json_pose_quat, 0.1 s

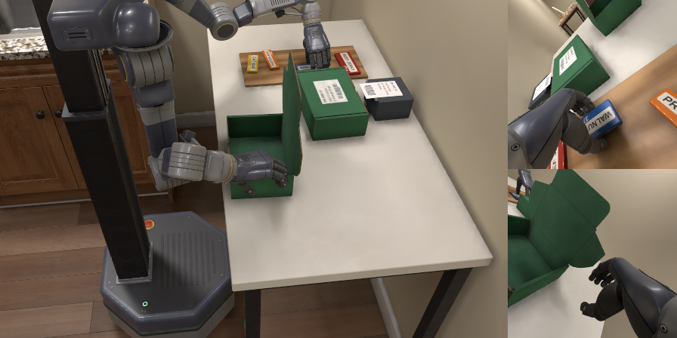R 318 -372 154, 32 10 -94, 88 33 33, 45, tips 15 17 125, 21 76 125, 4 77 126, -13 77 122, -28 80 109. L 568 270 27, 7 1 -100, -7 100 0, 63, tips 15 -6 125, 21 -84 125, 4 -84 125, -12 -83 121, -27 -82 109. Base. Camera 205 -1135 973, 8 70 -71, 99 -12 0
{"right": {"position": [0.318, -0.372, 0.154], "rotation": [0.104, 0.563, 0.809, 0.132], "gripper": 0.045, "thumb": [0.015, 0.017, 0.125], "index": [0.021, 0.076, 0.125], "middle": [0.004, 0.077, 0.126], "ring": [-0.013, 0.077, 0.122], "little": [-0.028, 0.080, 0.109]}, "left": {"position": [0.568, 0.270, 0.027], "rotation": [0.034, -0.036, 0.999, 0.002], "gripper": 0.063, "thumb": [0.015, -0.006, 0.125], "index": [0.021, -0.084, 0.125], "middle": [0.004, -0.084, 0.125], "ring": [-0.012, -0.083, 0.121], "little": [-0.027, -0.082, 0.109]}, "base": [0.000, 0.000, 0.000]}

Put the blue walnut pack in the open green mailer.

{"right": {"index": [0.022, 0.077, 0.126], "ring": [-0.013, 0.078, 0.121]}, "left": {"gripper": 0.056, "thumb": [0.015, -0.009, 0.125], "index": [0.021, -0.079, 0.125], "middle": [0.004, -0.079, 0.125], "ring": [-0.012, -0.078, 0.121], "little": [-0.027, -0.078, 0.109]}}
